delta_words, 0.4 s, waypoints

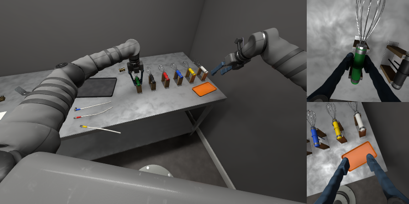R 407 384 549, -5 87 48, 99 0 10, 48. L -116 507 590, 0 100 0, 96 0 27, 25. Camera 571, 0 78 63, 100 0 0

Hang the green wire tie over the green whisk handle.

R right 0 L up 13 tipaway 0 open 23
